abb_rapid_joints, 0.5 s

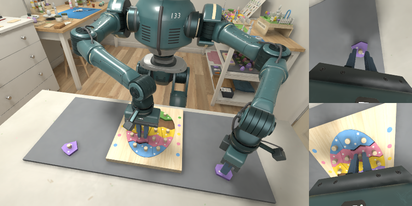R joints 88 5 -99 67 -88 81 -118, 516 15 55, 0 -1 -100, 1 -100 1, 12. L joints 86 40 -95 64 -89 81 -94, 579 307 47, 0 -1 -100, 88 -47 0, 24. Torso joints 307. Base. Camera 885 113 529, -75 -12 -65, -19 98 4
T_ROB_R: MoveAbsJ [88.3,4.7,-99.1,66.8,-87.9,81.5,-118.4], vmax, fine, tool0;
T_ROB_R: g_MoveTo 12.3;
T_ROB_L: MoveAbsJ [85.6,39.9,-95.3,64.0,-89.2,81.0,-94.0], vmax, fine, tool0;
T_ROB_L: g_MoveTo 24.5;
Set_torso [306.8];
Set_base [0.0,0.0,0.0];

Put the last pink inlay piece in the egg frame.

T_ROB_R: MoveAbsJ [87.4,4.5,-99.6,66.4,-88.5,80.6,-118.7], vmax, fine, tool0;
T_ROB_R: g_MoveTo 0.4;
T_ROB_L: MoveAbsJ [84.4,39.5,-95.5,63.4,-89.6,79.7,-94.3], vmax, fine, tool0;
